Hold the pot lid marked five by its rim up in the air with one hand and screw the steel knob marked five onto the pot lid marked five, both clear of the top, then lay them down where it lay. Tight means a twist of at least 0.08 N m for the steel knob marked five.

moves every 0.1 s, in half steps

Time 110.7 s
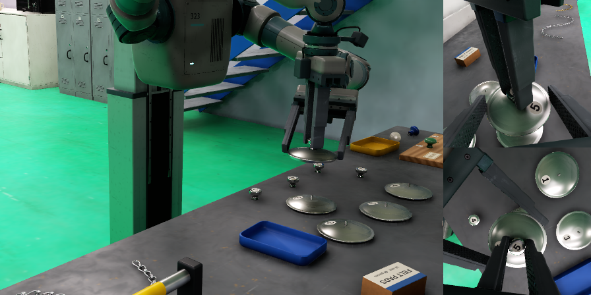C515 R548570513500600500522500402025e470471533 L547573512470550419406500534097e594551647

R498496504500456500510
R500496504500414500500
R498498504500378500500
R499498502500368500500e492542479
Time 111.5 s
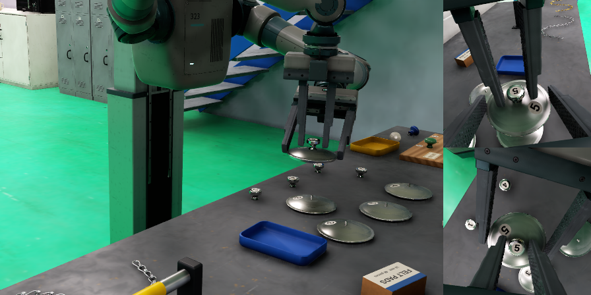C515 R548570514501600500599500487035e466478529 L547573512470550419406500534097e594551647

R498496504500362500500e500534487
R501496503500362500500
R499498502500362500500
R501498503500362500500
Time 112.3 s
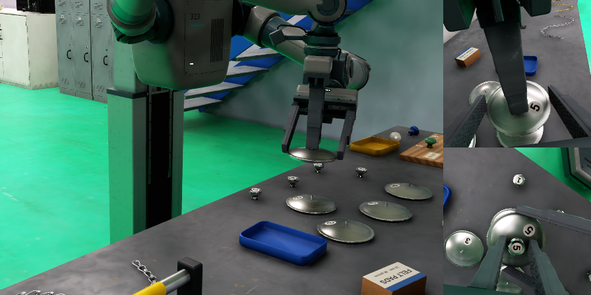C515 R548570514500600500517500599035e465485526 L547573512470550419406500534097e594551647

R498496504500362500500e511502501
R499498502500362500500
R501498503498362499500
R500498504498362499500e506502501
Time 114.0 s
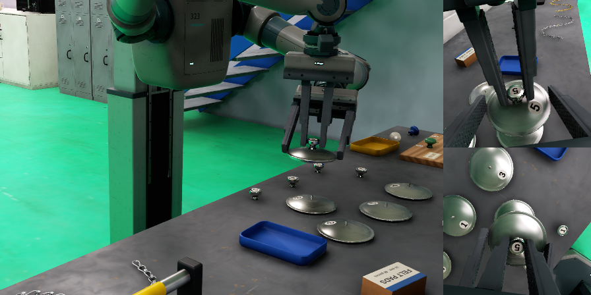C515 R548570513500600500403500525025e465485526 L547573511470550419406500534097e594551647

R500496504500566500504
R500496504500608500500
R500496504500632500500
R498496504500640500500e515484510
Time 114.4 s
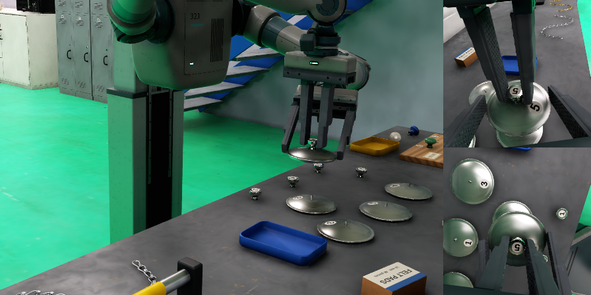C515 R548570513500600500419500559025e465482527 L547573512470550419406500534097e594551647

R498498504499642502500
R498498504501642503500
R498498504502642501500
R498496504502642501500
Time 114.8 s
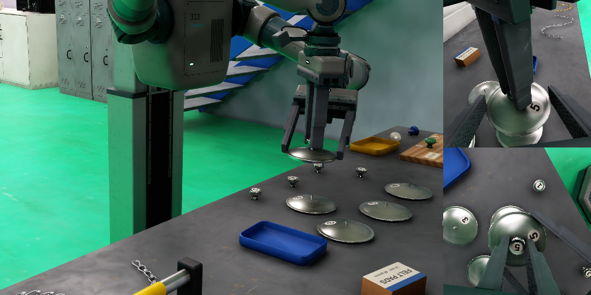C515 R548570513500600500494500600025e467479529 L547573512470550419406500534097e594551647

R498496504500642500500
R498496504500642500500
R500498504500644500500
R500498504500644500500e521484512
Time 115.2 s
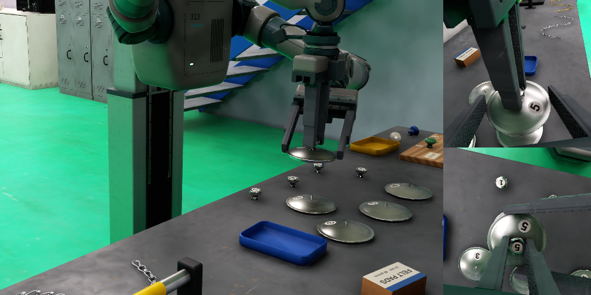C515 R548570513500600500567500574025e469473532 L547573512470550419406500534097e594551647

R498498504502644501500e514494507
R498498504502642501500e511502501
R498498504500642500500e507506499
R498498504500642500500e507506499
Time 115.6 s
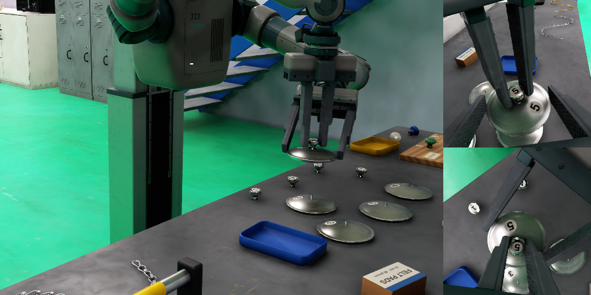C515 R548570513500600500600500504025e470472533 L547573512470550419406500534097e594551647

R499498506500642500500e507506499
R500498504500642500500e509506500
R500496504500644500500e510506498
R498498504500620500500
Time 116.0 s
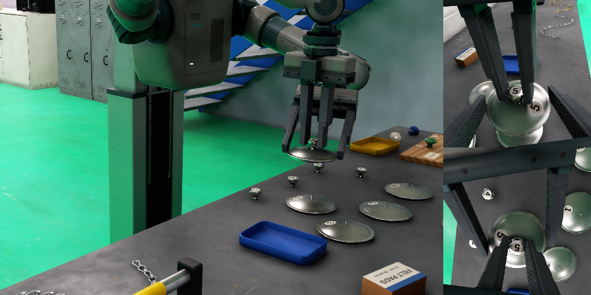C515 R548570513500600500573500432025e470471533 L547573512470550419406500535097e594551647

R498498504500578500500
Re507508499
hold
hold
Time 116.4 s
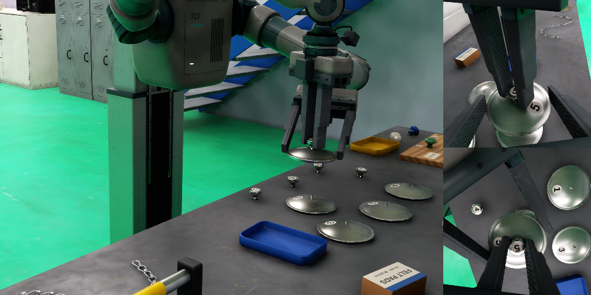C515 R548570514500600500546500411025e470471533 L547573512470550419406500535097e594551647

R499496502500502500500
R499498502500502500535
hold
R498498504
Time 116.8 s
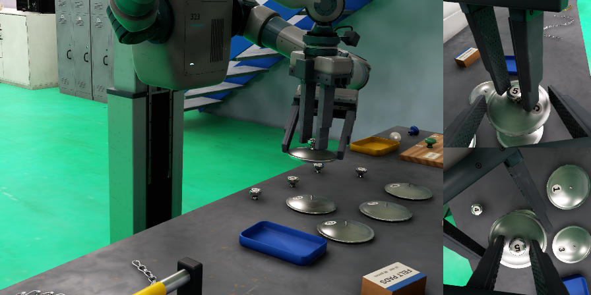C515 R548570513500600500546500411055e470472533 L547573512470550419406500534097e594551647

hold
R500492504
R501476503
R499452502
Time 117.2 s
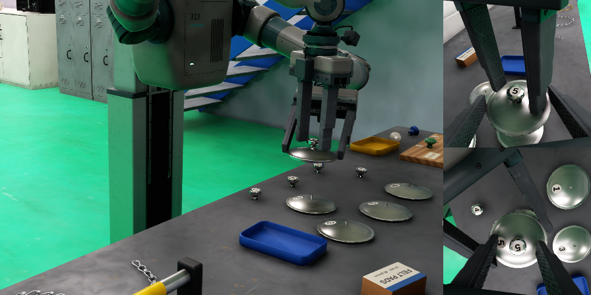C515 R548569514500600500545500411060e470471533 L547573511470550419406500534097e594551647

R495424502
R482406500 L501498507
R454410494 L515504520
R425424485 L531510537
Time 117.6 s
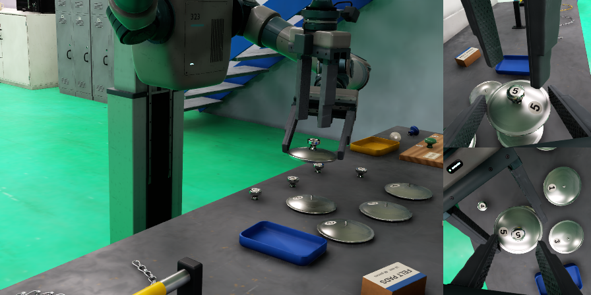C515 R546557513501600500546499411060e465466535 L548573512470550419406500534097e594551647

R400440477 L554520559e544514556
R390450475 L568528576e555516575
R389454474 L576532587
R389456476e403504494 L580536589500500500500
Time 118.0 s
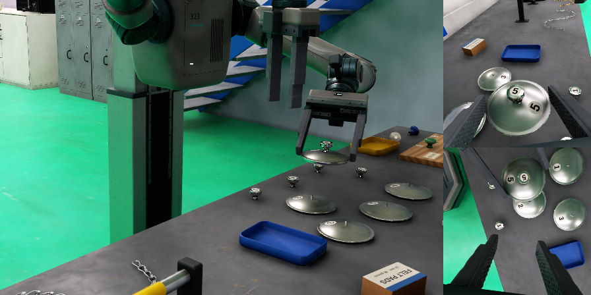C515 R529548508501600500546499411060e449462535 L557577522471550418406500534097e602554658

R402462478 L572540581
R417468483 L560548566
R445480490 L539558545
L521566525
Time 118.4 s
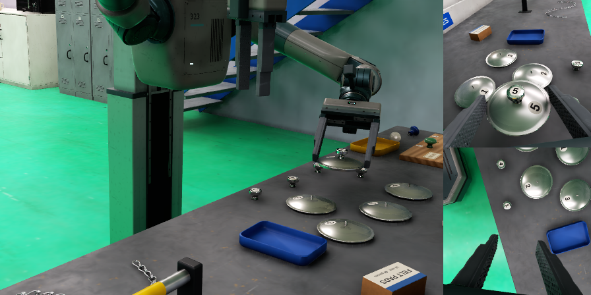C515 R516543505501600500546499411060e435463535 L567583533471550418406500534097e609558671

L507564512
L504556506
L500544504
L498532504500498500500
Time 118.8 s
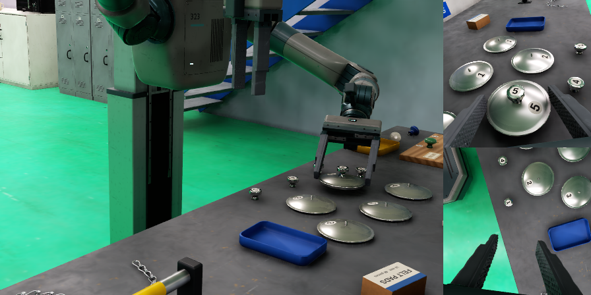C515 R514543505500600500546500411060e434463535 L569594535471550419406500534097e607563673

L498518504
hold
hold
hold
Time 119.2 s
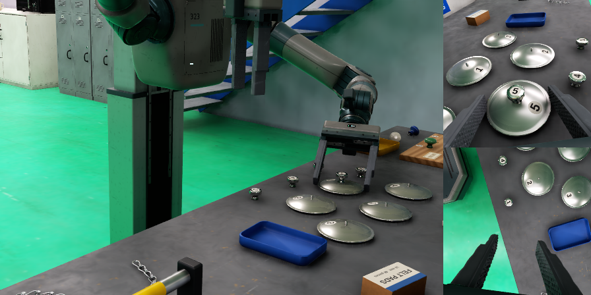C515 R514543505500600500546500411060e434463535 L569597535471550418406500533097e606565673

L499498502500500500521
hold
hold
hold
L501488507
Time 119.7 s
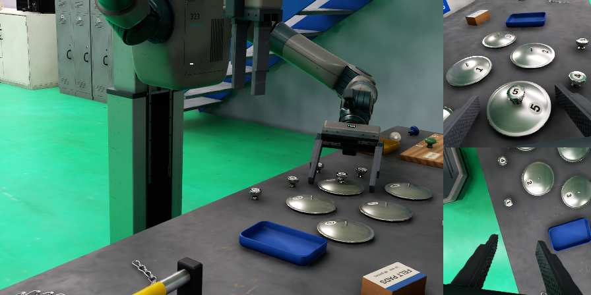C515 R514543505500600500546500411060e434463535 L569598535471550418406500533118e606565673

L503470512
L507446523e523470513
L512424535
L515410547
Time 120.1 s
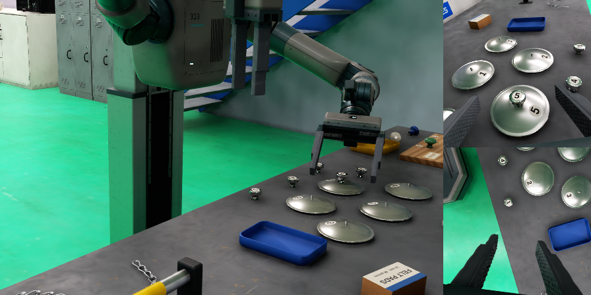C515 R514543505500600500546500411060e434463535 L570591537471550418406500533118e609561675

L518402555
L519402562
L520402565
L519410562
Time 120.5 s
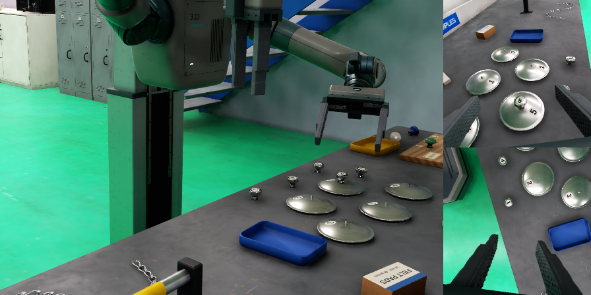C515 R514543505500600500546500411060e434463535 L573576546472550418406500533118e615554682

L516422554
L513442542
Le514472518
hold
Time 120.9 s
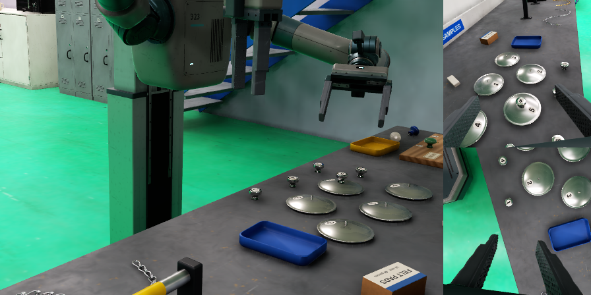C515 R514542505500600500546500411060e434463535 L575566553472550418406500533118e619548688

hold
hold
hold
hold
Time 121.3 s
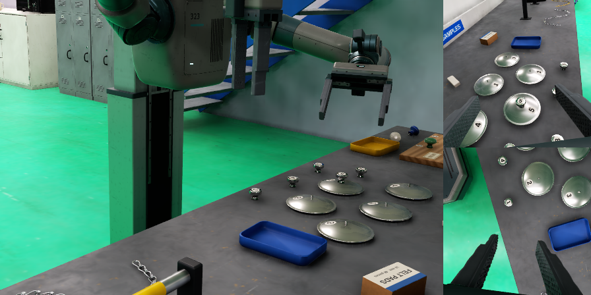C515 R514543505500600500546500411060e434463535 L575565553471550418406500533118e620547688

hold
hold
hold
hold
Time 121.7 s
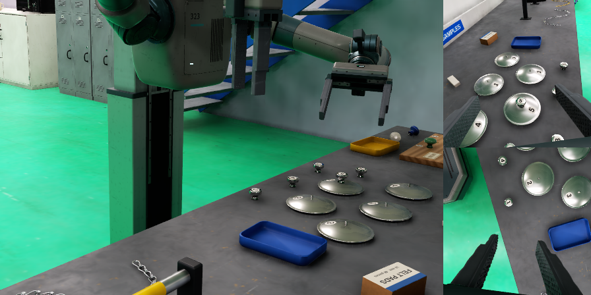C515 R514543505500600500546500411060e434463535 L575565553471550418406500533118e620547688

hold
hold
hold
hold
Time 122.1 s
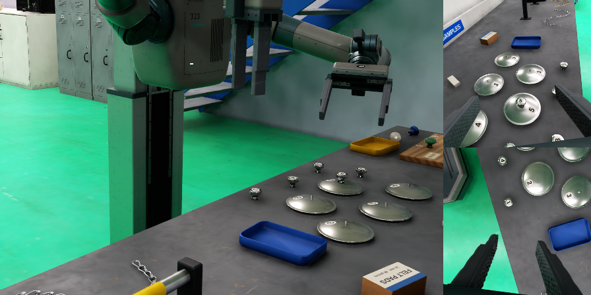C515 R514543505500600500546500411060e434463535 L575565553471550418406500533118e620547688

done
